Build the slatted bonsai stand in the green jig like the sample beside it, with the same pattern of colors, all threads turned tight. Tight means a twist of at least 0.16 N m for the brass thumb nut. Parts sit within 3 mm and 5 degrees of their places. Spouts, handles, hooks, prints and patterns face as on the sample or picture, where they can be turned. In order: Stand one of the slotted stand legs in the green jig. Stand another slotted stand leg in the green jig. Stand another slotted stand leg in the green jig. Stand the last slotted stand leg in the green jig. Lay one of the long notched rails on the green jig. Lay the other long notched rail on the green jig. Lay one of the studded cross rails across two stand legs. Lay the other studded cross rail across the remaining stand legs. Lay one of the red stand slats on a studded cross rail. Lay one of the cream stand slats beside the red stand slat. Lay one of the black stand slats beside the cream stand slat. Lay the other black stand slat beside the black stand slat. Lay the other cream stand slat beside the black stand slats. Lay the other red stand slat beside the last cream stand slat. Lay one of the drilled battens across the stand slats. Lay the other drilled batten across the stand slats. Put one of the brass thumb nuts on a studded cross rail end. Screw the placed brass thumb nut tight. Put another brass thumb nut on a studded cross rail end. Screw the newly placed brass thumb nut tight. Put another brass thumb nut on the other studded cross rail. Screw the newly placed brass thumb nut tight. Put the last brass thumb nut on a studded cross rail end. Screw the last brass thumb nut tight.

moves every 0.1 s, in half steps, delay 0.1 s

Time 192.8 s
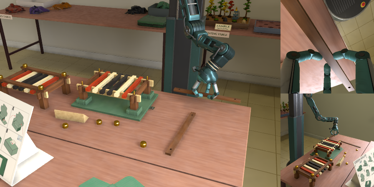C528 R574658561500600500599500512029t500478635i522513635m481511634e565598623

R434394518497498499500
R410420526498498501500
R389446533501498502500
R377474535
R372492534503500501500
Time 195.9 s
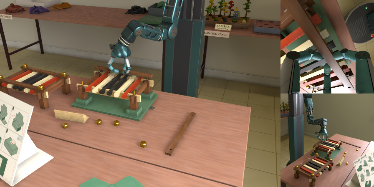C528 R471645589499600496599502513029t500478635i522513635m481511634e533603640

R500510500
R500510500
R500510500
R500510500
R500510500
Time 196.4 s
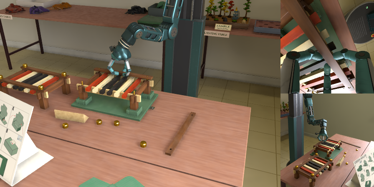C528 R471648589499600496599502513029t500478635i522513635m481511634e534604641

R500510500
R500510500
R500506500
R500502500
hold
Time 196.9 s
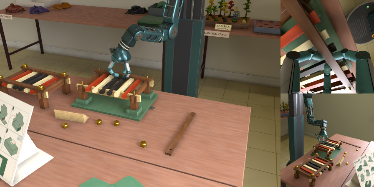C528 R471650589499600496599502513029t500478635i522513635m481511634e534604641

hold
Ri492496496m504498497
R500500500t500499500i496498498m500500499
Rt500495502i501501501m496503502
Rt500494502i503502501m494503502
Rt500494501m494503502
Rt500497501i502501501
Rt500498501
hold
R500496500
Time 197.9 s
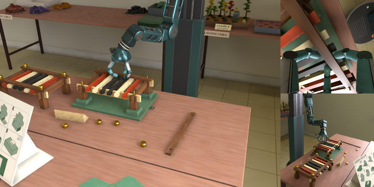C528 R471650589498600496599502513041t500471636i525514637m475514636e534604641

R504474499500498500500t500501500
R516452499500492500500t500501500
R558458497502476499500m501500500
R604478495502458499500
R626492494502448499500
